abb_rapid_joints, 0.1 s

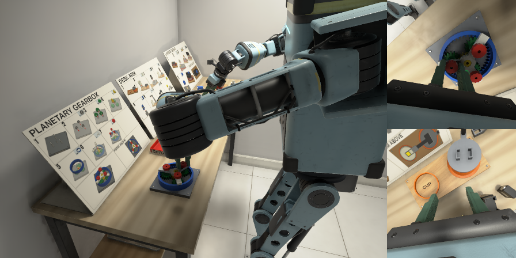R joints 33 71 -46 122 -143 72 71, 408 -395 123, 46 -16 -87, -34 -94 -1, 60. L joints 80 33 -103 105 -110 73 -151, 376 133 59, -1 0 -100, 73 68 -1, 25. Torso joints 518. Base. Camera 160 769 576, 23 -84 -49, -96 -27 0
T_ROB_R: MoveAbsJ [32.6,70.7,-46.3,122.4,-142.9,72.1,71.1], vmax, fine, tool0;
T_ROB_R: g_MoveTo 59.7;
T_ROB_L: MoveAbsJ [80.1,33.2,-102.8,104.9,-109.5,73.1,-150.6], vmax, fine, tool0;
T_ROB_L: g_MoveTo 24.6;
Set_torso [518.5];
Set_base [0.0,0.0,0.0];

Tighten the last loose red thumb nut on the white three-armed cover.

T_ROB_R: MoveAbsJ [32.5,70.8,-46.3,122.4,-142.9,72.1,71.1], vmax, fine, tool0;
T_ROB_L: MoveAbsJ [80.6,33.1,-103.2,105.0,-109.1,73.0,-155.3], vmax, fine, tool0;
T_ROB_L: g_MoveTo 11.5;
